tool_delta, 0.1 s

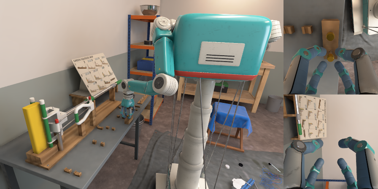R 285 151 1208, -99 3 12, 7 -70 71, 42, tips 0 -28 123, 28 0 123, 0 28 123, -28 0 123. L -71 530 937, -1 100 -2, 90 2 44, 26, tips 0 20 123, 20 0 123, 0 -19 123, -19 0 123. Base. Camera 584, 2 37 93, 100 -4 0

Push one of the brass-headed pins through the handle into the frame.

R500500500500500500501t500500499i500500500m500500500r500500500 L500499513500500500499t500500500i500500499m500500500r500500500 B500500500
